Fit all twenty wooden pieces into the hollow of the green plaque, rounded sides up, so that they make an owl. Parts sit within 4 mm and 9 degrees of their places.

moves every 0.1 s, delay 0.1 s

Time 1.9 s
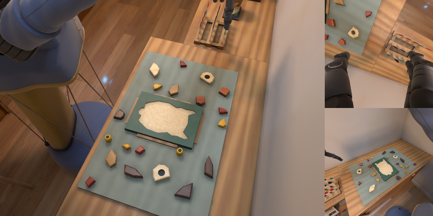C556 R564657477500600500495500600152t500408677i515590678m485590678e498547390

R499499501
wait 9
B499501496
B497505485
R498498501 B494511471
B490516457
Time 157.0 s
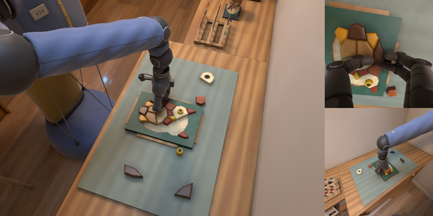C556 R500711398500600501524499597025t500476659i515523661m485523660e426582330

R499497502e501497503
R499494502499500500500e500495502
R500491500499498500500e498496500
R501491497500496500500m500499500e496497498
R504493488500491500500
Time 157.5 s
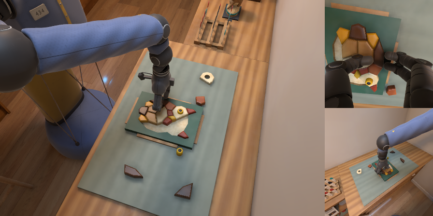C556 R500709398500600500523500597026t500475659i515523661m485524660e426580331

R507493478500483500500
R511494468500474500500e490487499
R514496459500466500500e490484500
R515498454500462500500e491488499
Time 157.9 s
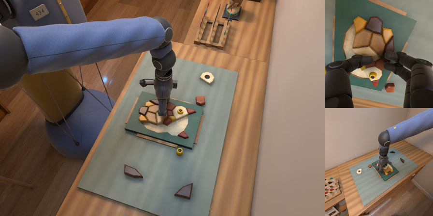C556 R503707389500600500500500600026t500475659i515523661m485523660e423576330

R515499452500461500500e492492498
R515499452500461499500e494494499
R516499453499461499500e497495501
R516500453499461499500e501496503
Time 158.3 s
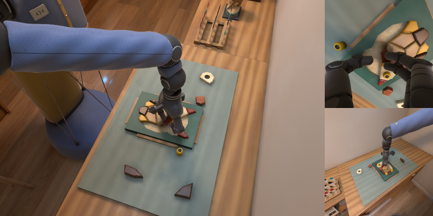C556 R509707369500600501447499585026t500475659i515523661m485523660e419571330

R514502455499463499500e502504499
R513502460499467499500e501515492
R509503468499474499500e500520489
R506503480499483500500e501518491
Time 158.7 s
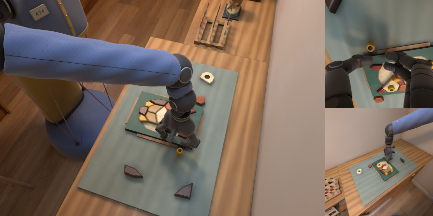C556 R516708350500600500412500547026t500475659i515523661m485523660e418572329

R503501490499491500500e502512495
hold
hold
hold
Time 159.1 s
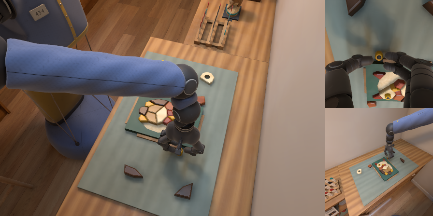C556 R518709344500600500405500531026t500475659i515523661m485523660e418576327

hold
R501500501e502508498
R501501501e502514495
R501503501e502516494
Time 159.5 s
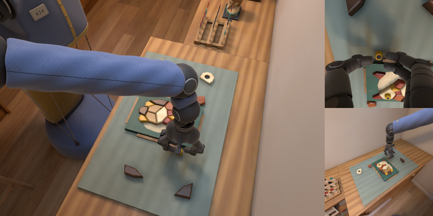C556 R518709344500600500405500531026t500475659i515523661m485523660e418577326

R501505501e501515494
R500506502e502517494
R500505502e501516494
R499503502e501514495
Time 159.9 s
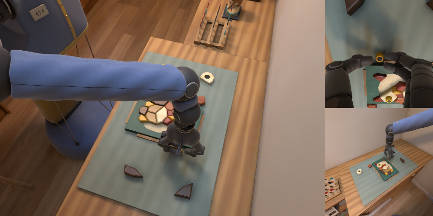C556 R518712344500600500405500531026t500475659i515523661m485523660e418582324

R499501501e500513495
R500499501
hold
hold
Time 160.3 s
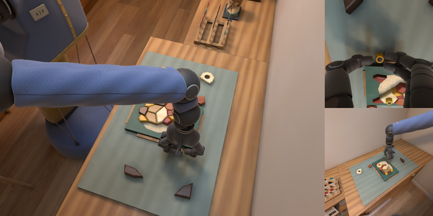C556 R518713343500600500405500531026t500475659i515523661m485523660e418586322

hold
Rt500509500i500494500m500495500
Rt500511500
Rt500505500m500495500
Rt500502500i500494500m500494500
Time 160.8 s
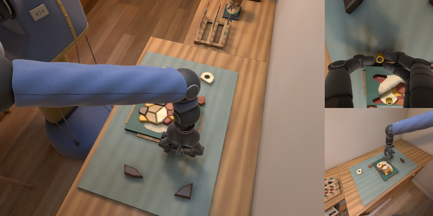C556 R518713344500600500405500531017t500481659i515520661m485520660e418586322

Rt500497499i500499499m500499499
Rt500503497i500496497m500496497
Rt500509494i500493495m500493495
Rt500512493i500490495m500490495
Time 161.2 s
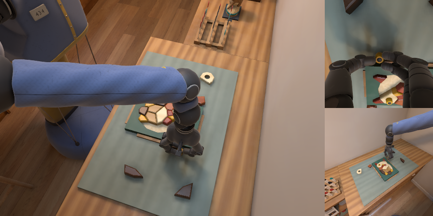C556 R518713344500600500405500531013t500481658i515516660m485517660e418586322

R499497501
R499495501t500513493i500489495m500489495
R500493501m500490495
R500492502t500512493i500490495
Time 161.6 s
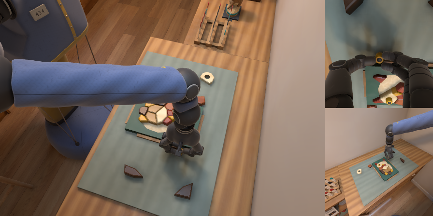C556 R518712343500600500405500531012t500481658i515516660m485517660e418586322

R500492502m500491495
Rt500511494i500491496m500491496
hold
Rt500510494m500492496
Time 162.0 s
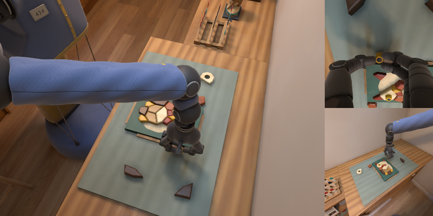C556 R518710344500600500405500531012t500482659i515516660m485517660e418585322

Ri500492496
R499496501m500492496
R499492501
R499486503
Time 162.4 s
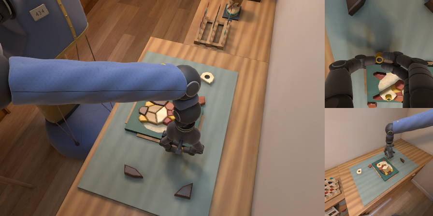C556 R518710344500600500405500531012t500482659i515516660m485517660e418585322

R499482506
R498482512
R496485520
R495491529
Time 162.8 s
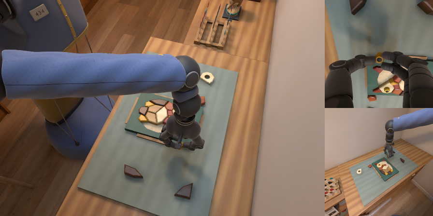C556 R518703347500600500405500531012t500482659i515516660m485517660e416581323

R495498538
R494505541e509503505
R494509537e510505505
R495510528e508506503
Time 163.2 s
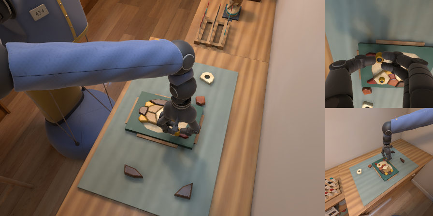C556 R515704361500600499405500531012t500482659i515516660m485517660e418580325

R496509519
R498505511
hold
R499499502
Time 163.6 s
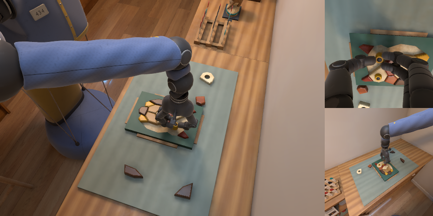C556 R514707368500600500405500531012t500482659i515516660m485517660e421582326

hold
hold
R500499501
R500500501
R500502501
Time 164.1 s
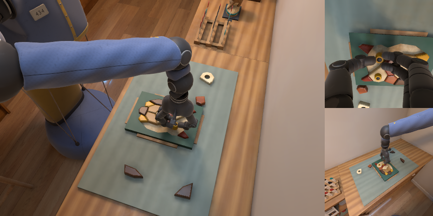C556 R514707368500600500405500531012t500482659i515516660m485517660e421582326

R499504501
R499504501
R500503501
R500502501
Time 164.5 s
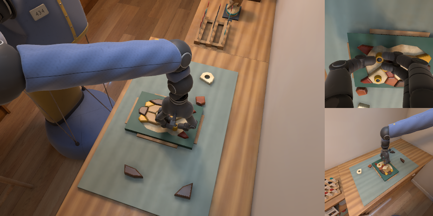C556 R514709368500600500405500531012t500482659i515516660m485517660e422583326

R500501502
hold
hold
R499499501
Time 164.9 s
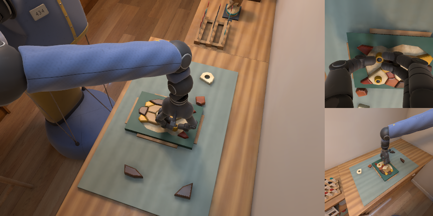C556 R514710368500600500405500531012t500482659i515516660m485517660e422584326

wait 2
Rt500505497i500496498m500496498
Rt500500501i500499500m500499500
Rt500498500i500502500m500502500
Rt500497500i500503500m500503500
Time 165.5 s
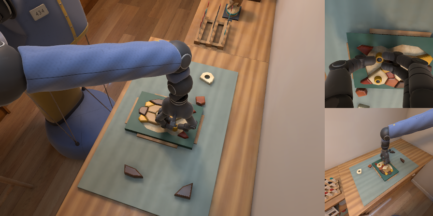C556 R514710368500600500405500531012t500482659i515516660m485517660e422584326

Rt500495500i500505500m500505500
Rt500491500i500510500m500510500
Rt500485502i500516500m500515500
hold
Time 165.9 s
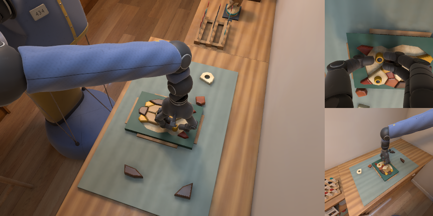C556 R514710368500600500405500531022t500477659i515521660m485521660e422584326

hold
hold
R500498501t500499500
R500496501t500500498
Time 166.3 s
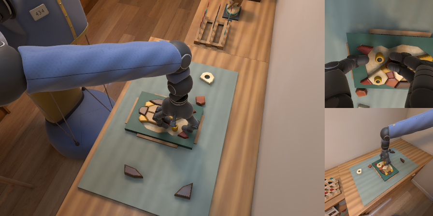C556 R514710368500600500405500531047t500464661i515534660m485534660e422584326

R500494503500501499500
R502491506500503499500
R506491512500508500500
R511492521500515500500
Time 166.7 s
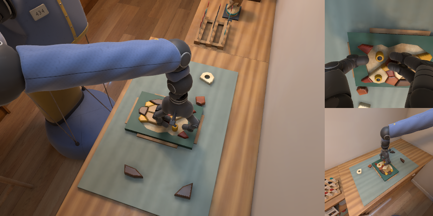C556 R515709369501600500406501533048t500464659i515535660m485534660e421583326

R516495532500524500500e523507516
R522498542500532500500e530510522
R526499549500537500500
R528499552500540500500
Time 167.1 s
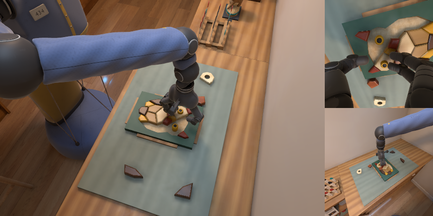C556 R521707381501600500421500562048t500464659i515535660m485534660e430585332

R529498553500542500500
R529499553500543500500e538519535
R528499553500542500500e535506541
R528498553500541500500e533499545
